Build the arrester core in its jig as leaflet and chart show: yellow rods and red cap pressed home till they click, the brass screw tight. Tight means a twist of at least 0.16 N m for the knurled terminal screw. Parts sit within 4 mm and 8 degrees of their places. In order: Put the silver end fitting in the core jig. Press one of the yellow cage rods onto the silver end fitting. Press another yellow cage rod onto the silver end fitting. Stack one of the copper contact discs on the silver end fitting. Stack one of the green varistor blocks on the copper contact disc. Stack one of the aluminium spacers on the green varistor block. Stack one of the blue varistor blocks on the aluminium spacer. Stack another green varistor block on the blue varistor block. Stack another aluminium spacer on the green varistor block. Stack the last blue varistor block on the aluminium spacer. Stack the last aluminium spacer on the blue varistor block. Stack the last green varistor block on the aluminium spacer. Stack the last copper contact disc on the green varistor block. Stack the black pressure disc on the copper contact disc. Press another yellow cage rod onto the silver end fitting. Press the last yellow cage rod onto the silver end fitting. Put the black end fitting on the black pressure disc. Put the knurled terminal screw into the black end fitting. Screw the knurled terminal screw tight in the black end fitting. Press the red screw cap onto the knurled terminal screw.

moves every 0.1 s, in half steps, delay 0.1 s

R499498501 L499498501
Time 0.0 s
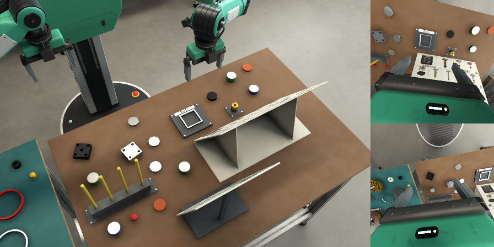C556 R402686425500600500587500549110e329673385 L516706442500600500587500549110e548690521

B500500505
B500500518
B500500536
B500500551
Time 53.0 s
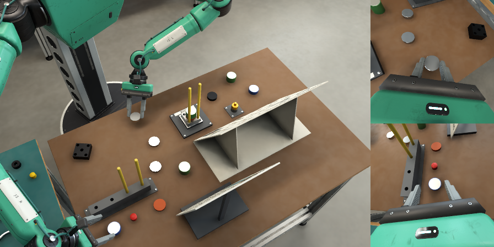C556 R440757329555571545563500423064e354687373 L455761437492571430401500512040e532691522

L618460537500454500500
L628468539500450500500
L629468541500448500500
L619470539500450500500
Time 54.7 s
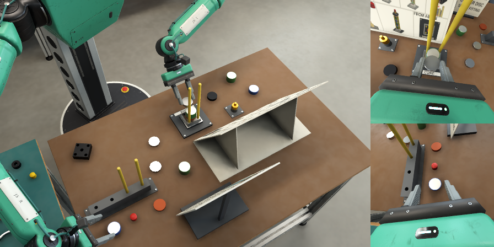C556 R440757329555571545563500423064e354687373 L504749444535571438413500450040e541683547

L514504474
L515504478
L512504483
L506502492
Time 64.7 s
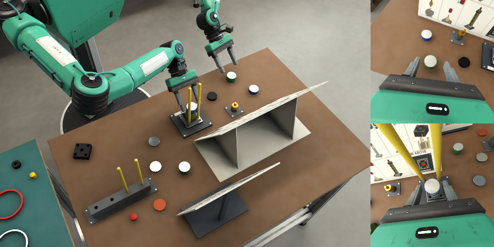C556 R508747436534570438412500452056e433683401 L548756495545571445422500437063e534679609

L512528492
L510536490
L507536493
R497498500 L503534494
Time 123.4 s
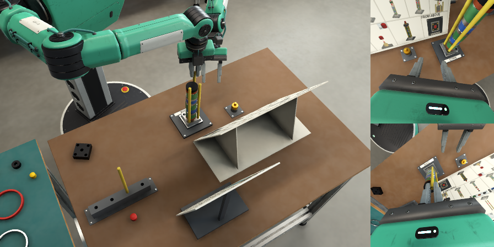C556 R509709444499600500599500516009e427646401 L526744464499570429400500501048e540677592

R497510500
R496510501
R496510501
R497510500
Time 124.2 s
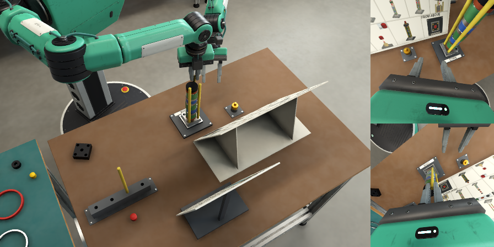C556 R509714444500600500599500516009e428648401 L526744464499570429400500501048e540677592

R497512500
R497498500
hold
hold
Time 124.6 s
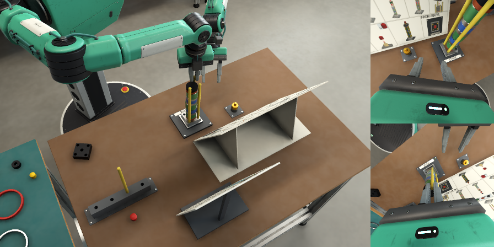C556 R509715444500600500599500516009e428648401 L526744465499570429400500501048e540677592

hold
hold
hold
R497498500500500500517
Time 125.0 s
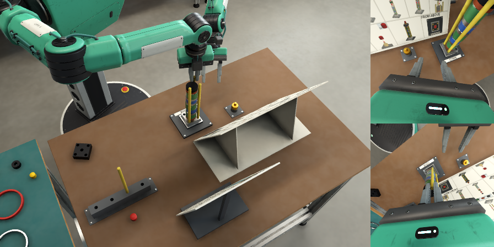C556 R509715444500600500599500516009e427648401 L526744464499570429400500501048e540677592

hold
hold
hold
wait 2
R497474500
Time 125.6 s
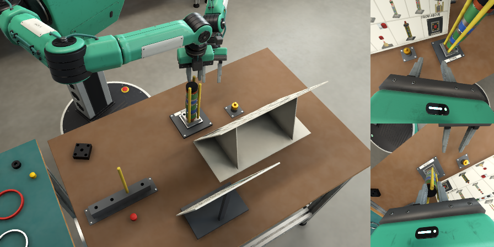C556 R509715444500600500599500516026e428648401 L526744464499570429400500501048e540677592

R494452497
R485446478500496500500
R470456457501494499505
R451472425501492499500
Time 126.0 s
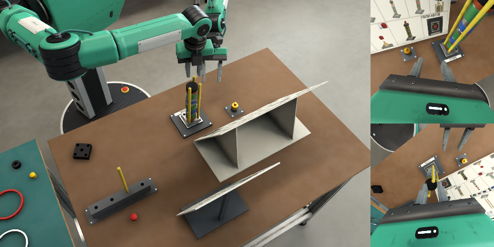C556 R507706441500600500598500518026e426645400 L526744465499570429400500501048e540677592

R439488403500490500500
R433496390500488500500e418506442
R430498388500488500500e414508447
R428498386500488500500e412512451
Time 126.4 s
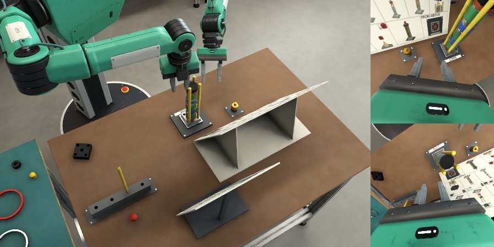C556 R495704421501600500597499526031e410645389 L526744464499570429400500501048e540677592

R428498386499488501503e415516456
R427496385500488500500e415516462
R428498386500486500497e417518468
R428498386500486500500e420518474
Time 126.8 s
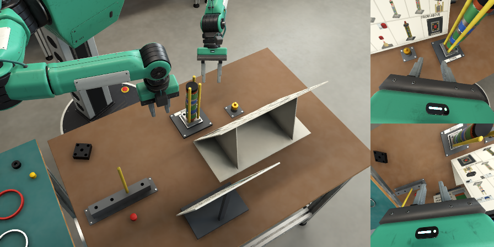C556 R480704397501600501594499534034e391647380 L526744464499570429400500501048e540677592

R428498386499488501500e426516479
R428498386499488501500e433518484
R430496388500488500500e437514488
R437498398500488500500
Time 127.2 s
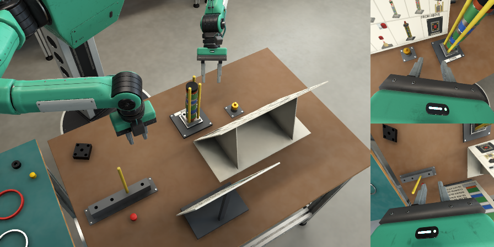C556 R465704373500600501590499543031e373651375 L526744464499570429400500501048e540677592

R446500414500490500504
R464508441499494501500
R478516465499496501497
R489522486
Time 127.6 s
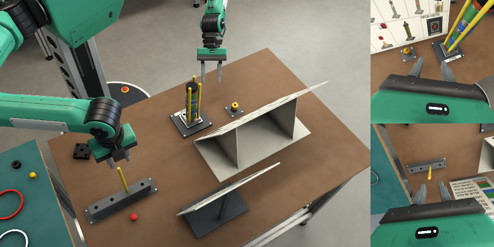C556 R455705357500600501587499548033e364654374 L526744464499570429400500501048e540677592

R494524497
R499516501
R499504501
hold
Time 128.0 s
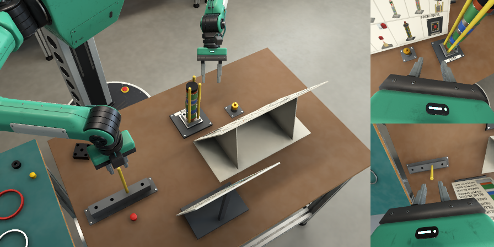C556 R454709356500600501587500549032e363656373 L526744464499570429400500501048e540677592

hold
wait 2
R501498504
hold
hold
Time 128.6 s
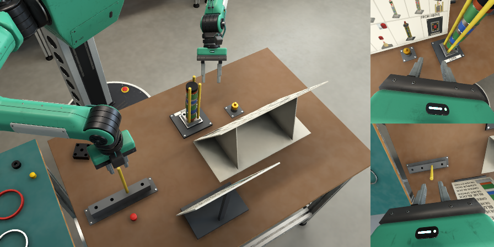C556 R454709356500600501587500549032e363656373 L526744464499570429400500501048e540677592

hold
R494510508
R490522515499502499500
R491530514
R494528508
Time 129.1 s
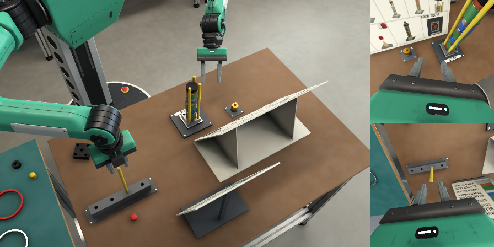C556 R454712357500600500587500549032e362657373 L526744464499570429400500501048e540677592

R497528503
R497524503
R497514503
hold
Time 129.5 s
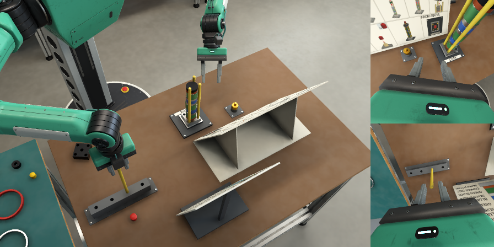C556 R453718358500600500588500548032e361659373 L526744464499570429400500501048e540677592

hold
R500498503500500500469
hold
hold
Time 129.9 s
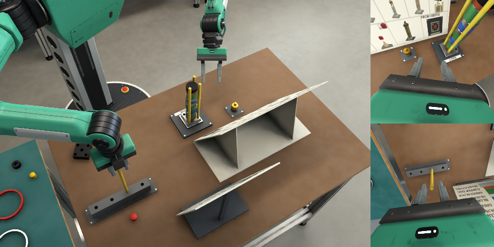C556 R453718358500600500588500548019e361660373 L526744464499570429400500501048e540677592

hold
hold
hold
R499474501e507488502
R499448501e504474504
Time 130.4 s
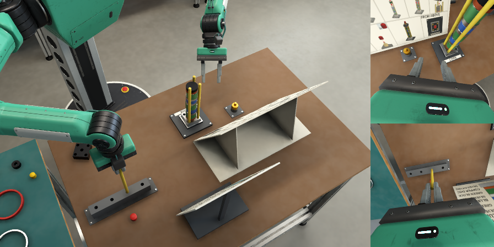C556 R453718358500600500588500548009e361660373 L526744464499570429400500501048e540677592

R500422506
R504416516500498500500
R520436544500494500500
R536468576500490500500
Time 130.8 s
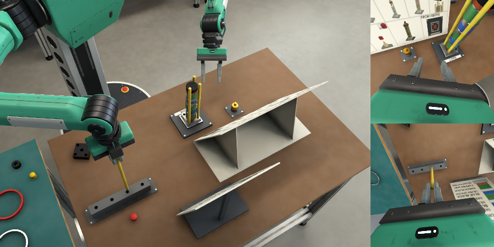C556 R454703360501600500587499549009e361654374 L526744464499570429400500501048e540677592

R548494603499486501500
R553502618500486500500e561484509
R557506625500484500500e569484512
R557504625500484500500e577486515
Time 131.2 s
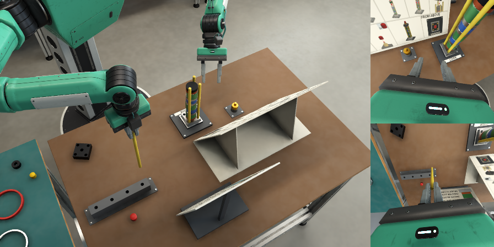C556 R465702382500600499582500557009e370650375 L526744464499570429400500501048e540677592

R557506625501484499500e580490518
R557506625501484499500e588492524
R556506623501484499500e591492530
R556506623500484500500e594492535
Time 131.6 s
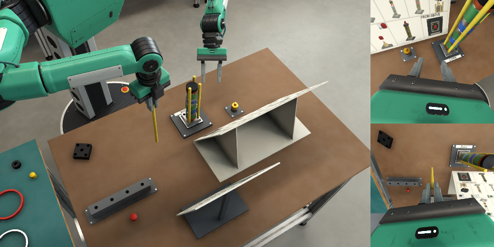C556 R478703407500600499575500567009e387647379 L526744464499570429400500501048e540677592

R554504622500484500500e594494541
R552504616501486499500e592498545
R544504590501488499500e574500540
R535506566501492499500
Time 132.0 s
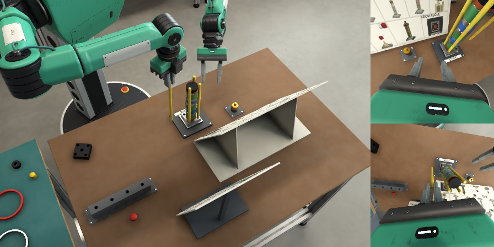C556 R490705432500600500567500574009e406646387 L526744464499570429400500501048e540677592

R524506535500496500500
R519504515500498500500
R516504502
R514504498
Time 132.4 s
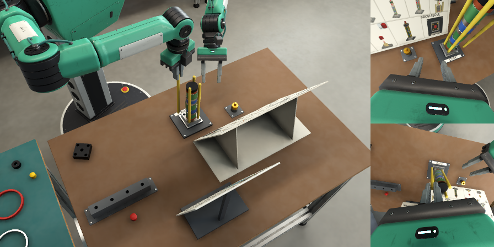C556 R496706439500600500565500576009e415646392 L526744464499570429400500501048e540677592

hold
R501498499
R497498500
hold
hold
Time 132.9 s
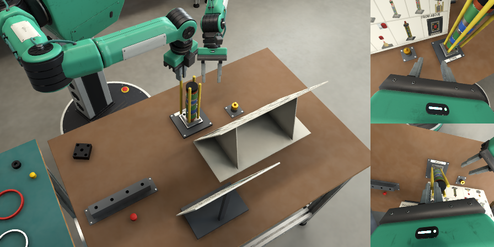C556 R498707438500600500565500576009e417647393 L526744464499570429400500501048e540677592

hold
hold
R496498498
R494498497
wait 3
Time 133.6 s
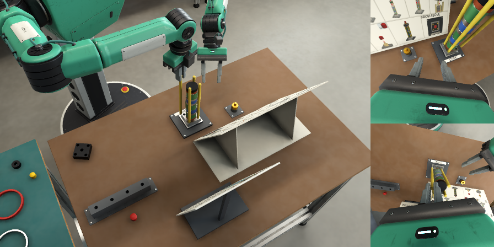C556 R497707438500600500565500576009e416647393 L526744464499570429400500501048e540677592

R499498501
R503500503
R507502504
R508504506
R507504504
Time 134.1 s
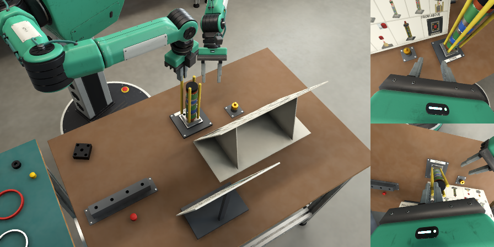C556 R499707438500600500565500576009e418647393 L526744464499570429400500501048e540677592

R507504504
R503502503
R501502501
R499506501
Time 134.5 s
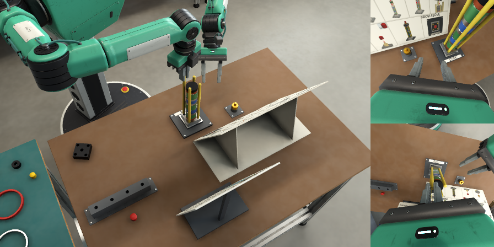C556 R500708439500600500565500576009e419648394 L526744464499570429400500501048e540677592

R499508501
R497510500
R497510500
R497510500
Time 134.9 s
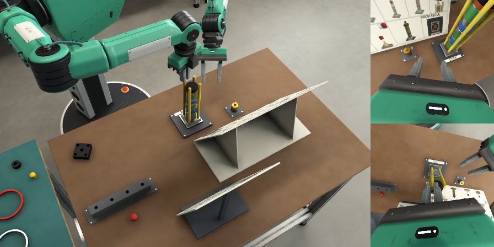C556 R501711439500600500565500576009e420649394 L526744464499570429400500501048e540677592

R497510500
R497510500
R497510500
R497510500
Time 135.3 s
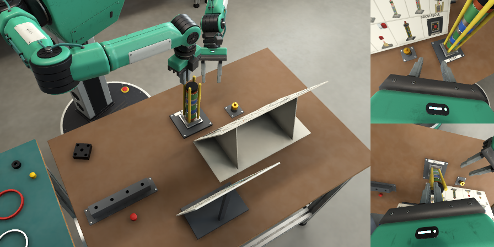C556 R501713439500600500565500576009e420650394 L526744464499570429400500501048e540677592

R496510498
R496510498
R497510500
R497498500
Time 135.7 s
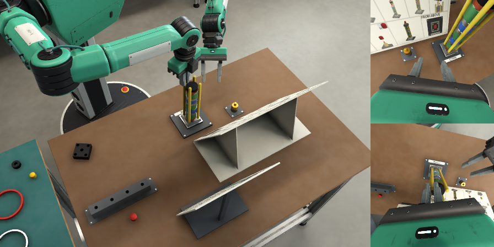C556 R500715439500600500565500576009e420651394 L526744464499570429400500501048e540677592

R499498501
hold
hold
hold
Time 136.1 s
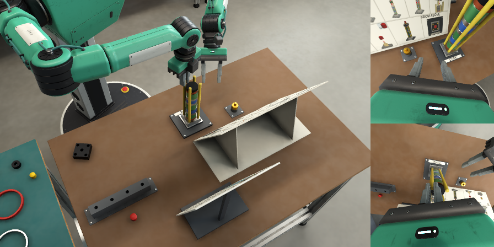C556 R501715439500600500565500576009e420651394 L526744464499570429400500501048e540677592

hold
R499498501500500500517
hold
R499498501501498499500
hold
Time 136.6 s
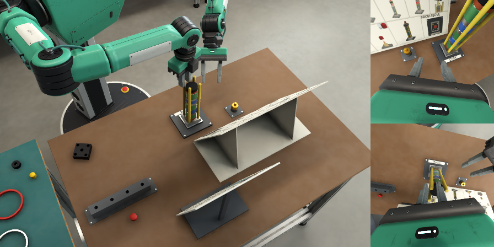C556 R501715439500600500565500576026e420651394 L526744464499570429400500501048e540677592

hold
hold
hold
R494476500
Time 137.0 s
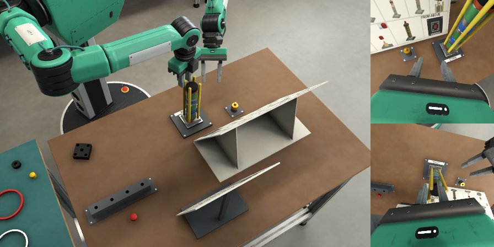C556 R501715439500600500564500577026e420651394 L526744464499570429400500501048e540677592

R492456497500502500503
R475456491500506500500
R454476480500512500506
R426506468500520500500
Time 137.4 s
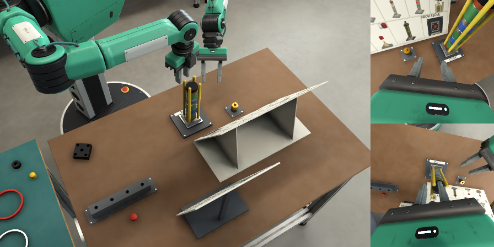C556 R498708438500600500567500575035e418648393 L526744465499570429400500501048e540677592

R408534460500526500506
R395550456500528500500e414516449
R390554453500530500506e405518452
R387554453500532500500e401524456
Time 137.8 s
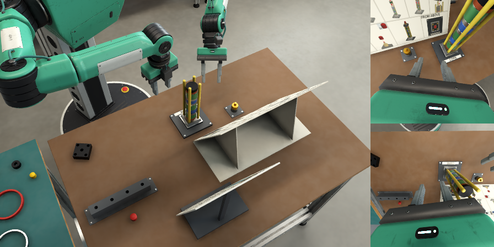C556 R479715430501600500579499561047e402650383 L526744464499570429400500501048e540677592

R387556453501532501506e396530460
R387556453501530501500e391530466
R387554453500530500506
R387554453499532501500
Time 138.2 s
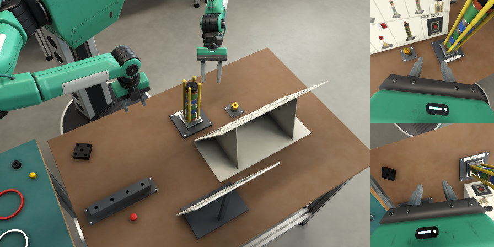C556 R455727420501600500591499542059e379655375 L526744464499570429400500501048e540677592

R387554453500532503506
R390554453501530501500
R390554453500530500506e372536508
R388554454499532501500e376534518
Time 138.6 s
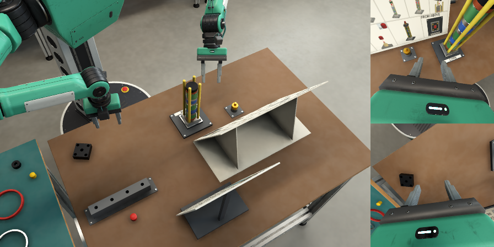C556 R432739410501600500598499520071e353663373 L526744464499570429400500501048e540677592

R392554456499532501505e375532525
R405548460500526500500
R420542468500522500500
R447534479499514501500
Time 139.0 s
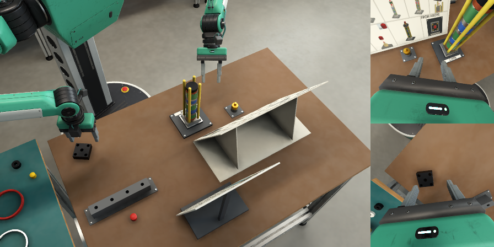C556 R411750402501600500600499499076e326670378 L526744464499570429400500501048e540677592

R473530489499508501500
R490528495
R494526500
R499514501
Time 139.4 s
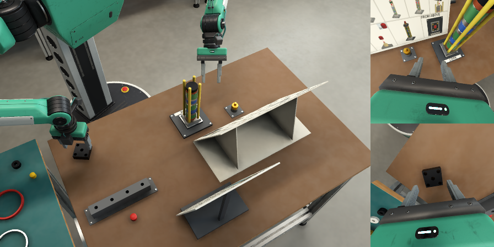C556 R405757399500600499600500494076e319673381 L526744464499570429400500501048e540677592

hold
hold
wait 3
R503498503
hold
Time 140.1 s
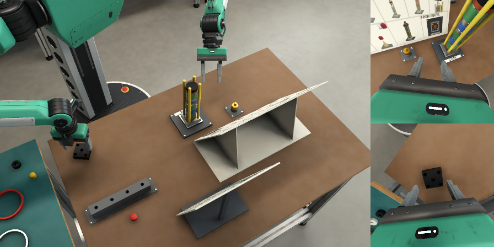C556 R405759399500600499600500494076e319674381 L526744464499570429400500501048e540677592

hold
hold
R500514506
R503528509501500499500
